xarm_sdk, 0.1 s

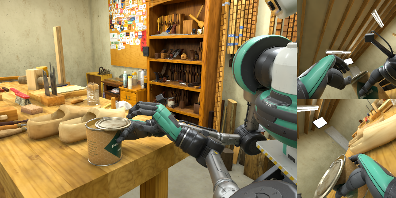R 545 -134 73, 66 75 -10, 75 -66 0, 96, tips 15 -12 123, 21 105 124, 4 104 125, -13 104 121, -28 96 107. L 452 -83 140, 91 -33 -24, -20 16 -97, 16, tips 15 -33 123, 21 -65 125, 4 -64 125, -12 -64 121, -28 -66 109. Camera 412 525 355, 0 -97 -24, -100 0 0
right.set_servo_cartesian([544.8, -133.9, 73.0, 179.3, -84.1, 49.3])
right.set_gripper_position(850)
right.move_thumb(14.8, -12.0, 123.0)
right.move_index(20.9, 105.2, 124.3)
right.move_middle(3.8, 103.7, 124.8)
right.move_ring(-12.7, 104.0, 121.2)
right.move_little(-27.5, 96.0, 106.6)
left.set_servo_cartesian([451.9, -83.4, 140.4, -104.2, 4.6, -111.0])
left.set_gripper_position(141)
left.move_thumb(15.3, -33.4, 123.4)
left.move_index(21.0, -64.5, 125.0)
left.move_middle(4.2, -64.0, 124.8)
left.move_ring(-12.1, -64.2, 121.4)
left.move_little(-28.1, -65.9, 109.3)

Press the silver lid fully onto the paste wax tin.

right.set_servo_cartesian([545.2, -133.8, 72.9, 180.2, -84.0, 48.4])
right.set_gripper_position(767)
right.move_thumb(14.9, 5.5, 126.9)
right.move_index(20.9, 97.2, 126.9)
right.move_middle(3.8, 97.1, 125.1)
right.move_ring(-12.7, 102.4, 121.6)
right.move_little(-27.8, 97.3, 106.5)
left.set_servo_cartesian([452.6, -83.6, 152.6, -113.3, 3.5, -110.2])
left.set_gripper_position(0)
left.move_thumb(16.3, -45.4, 119.4)
left.move_index(21.0, -56.5, 123.0)
left.move_middle(3.9, -60.8, 123.7)
left.move_ring(-12.2, -64.4, 121.4)
left.move_little(-28.0, -65.7, 109.3)
